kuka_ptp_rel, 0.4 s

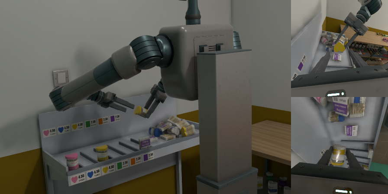R joints 75 44 -101 124 -141 56 -157, 576 -101 172, 45 36 -82, -88 36 -32, 55. L joints 59 35 -73 86 -57 56 -50, 600 6 216, -17 -86 -47, -94 -1 35, 81. Torso joints 920. Base. Camera -991 999 630, 80 -56 -19, -58 -81 -5

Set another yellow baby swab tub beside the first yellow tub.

R: PTP_REL {A1 -0.15, A2 0.11, A3 0.03, A4 0.08, A5 -0.41, A6 -0.06, A7 0.09}
R: GRIP(52.8)
L: PTP_REL {A1 -0.02, A2 -0.04, A3 0.03, A4 0.06, A5 -0.09, A6 -0.08, A7 -0.42}
